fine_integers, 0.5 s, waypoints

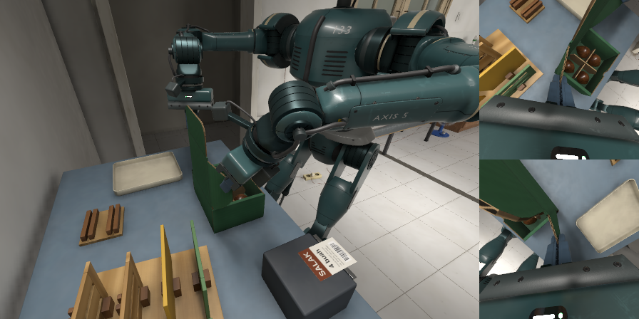R 487 -114 169, 7 7 -100, 74 -67 1, 2. L 553 128 168, 11 -55 -83, -98 -20 0, 2. Base. Camera 768 414 444, -55 -65 -52, -76 65 0
48721,-11369,16889,-28383,-12602,-1401,219,55326,12832,16833,20843,-17102,6387,192,0,0,0

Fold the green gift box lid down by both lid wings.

47394,-9724,16858,-30504,-7153,-1962,37,53184,12064,16804,24228,-13309,7653,0,1,7,1
